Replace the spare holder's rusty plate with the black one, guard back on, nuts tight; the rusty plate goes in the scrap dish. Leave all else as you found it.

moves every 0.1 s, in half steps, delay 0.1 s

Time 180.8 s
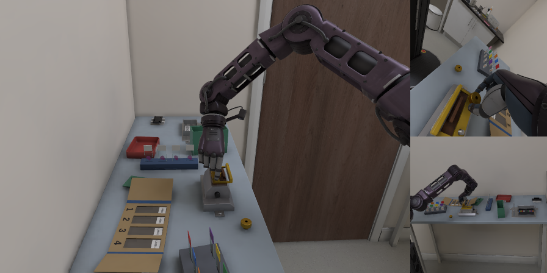C525 R511598402500600501493501400013t513521604i515557606m505536555r492534549l482533545e559511415

R505496497498632501500t500496500i498504500m500500505r500499502l501499502
R501498497500632500500m500500505r500500505l500501503
R499500498500634500500i498500500m500500504l500500503
R500500500500632500500
R502500499500632500500m500500502
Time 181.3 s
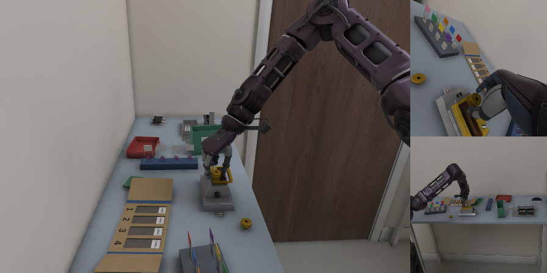C525 R511597401500600500409500458020t512516604i513562606m505536560r492534554l482533548e574503419

R503500501502632499500r499500501l500500501
R501500502502632499500l500500501e450522488
R499498503502632499500
R497498499503632501500t501505500i500494500e404492432
R499498498503632501500
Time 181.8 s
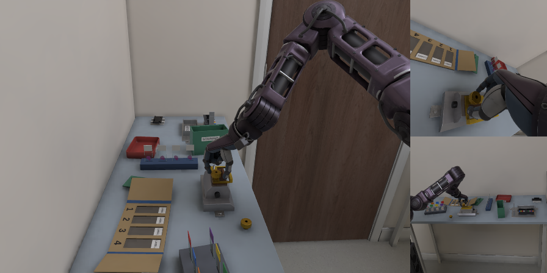C525 R511597402500600499423501563020t512516604i513562606m505536562r491534555l482533549e568508420

R499500498502624499500t500505500i500494499
R501500497502582499500t500504500i500496499
R501500497500536500500t500501500i500499500
Rt501506498i501491498r500500499
R503498498500500500500t501514496i502483495m500500498r500500498l501501498
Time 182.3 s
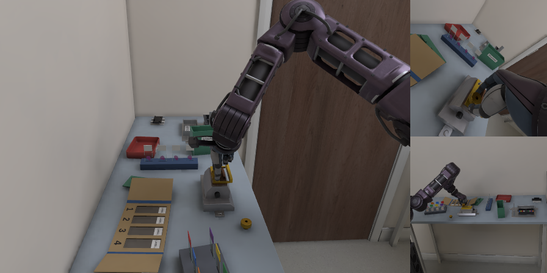C525 R511597401500600500493500600013t513521604i513557605m505536562r491534555l482532550e553508407

Rt502521493i503477491m500500497
R502498499500472500500r500500497
R502498499500426500500i504478492m500500497l500500498
R502496499500386500500m500500497r500500498
R502498499500370500500r500500498l500500498e589504572
